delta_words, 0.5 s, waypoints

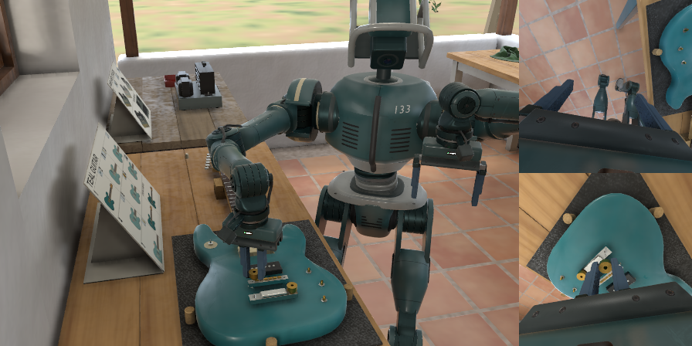R -21 621 861, 2 100 1, -94 1 33, 21. L 384 500 954, 0 100 0, -95 0 31, 110. Base. Camera 745, -1 42 91, 100 2 0

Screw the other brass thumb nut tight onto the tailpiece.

R down 24 tipaway 0 close 21 L right 0 B500500500
